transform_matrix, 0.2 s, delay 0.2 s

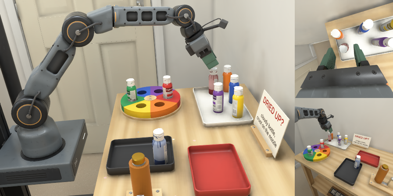R 686 84 132, 50 -5 -86, -10 -99 -1, 52. Base. Camera 474 -928 492, -2 90 -43, 100 -2 -9
matrix: 0.859 -0.101 0.503 0.686 -0.090 -0.995 -0.046 0.084 0.505 -0.006 -0.863 0.132; gripper: 0.052
base: 0.000 0.000 0.000

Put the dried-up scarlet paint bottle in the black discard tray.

matrix: 0.858 -0.101 0.504 0.691 -0.090 -0.995 -0.046 0.084 0.506 -0.006 -0.863 0.124
